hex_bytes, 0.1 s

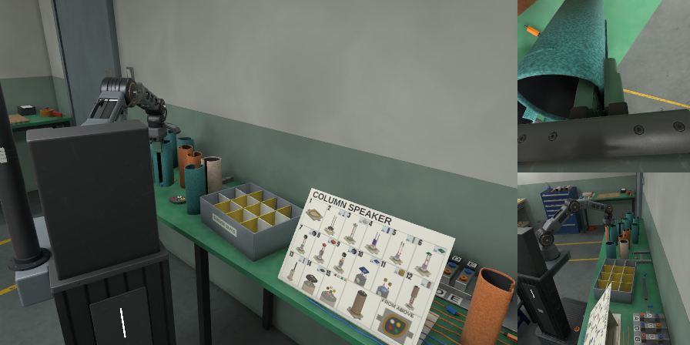R -436 473 1499, 0 100 0, -15 0 -99, 6. Base. Camera 707, 1 36 93, 100 -2 0

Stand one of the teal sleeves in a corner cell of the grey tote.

86083A6F18067FF6FEFEF800800800
